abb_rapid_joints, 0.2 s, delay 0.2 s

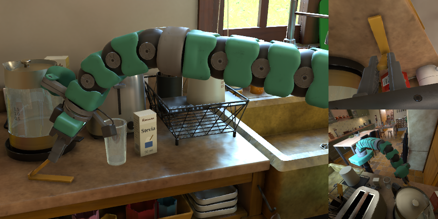R joints 1 25 10 2 -1 22 -7, 864 -241 69, 48 -12 -87, 26 97 0, 14. Torso joints 366. Camera 700 536 469, -10 -93 -36, -99 11 -1
MoveAbsJ [1.0,25.4,10.4,2.0,-0.9,21.7,-7.4], vmax, fine, tool0;
g_MoveTo 14.2;
Set_torso [365.9];

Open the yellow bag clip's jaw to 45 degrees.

MoveAbsJ [2.3,27.2,9.4,-1.1,0.3,24.9,-6.6], vmax, fine, tool0;
g_MoveTo 10.9;
